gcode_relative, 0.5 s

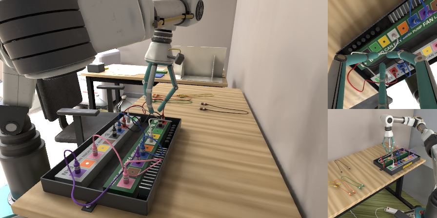R 433 -356 124, -8 5 -100, -96 28 9, 22, tips 0 -18 199, 15 9 200, -15 9 199. Base. Camera 187 -887 346, 44 82 -36, 89 -46 2

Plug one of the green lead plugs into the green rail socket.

G91 G1 X51.4 Y82.0 Z-9.1 A10.9 B-0.4 C40.4 S22.0
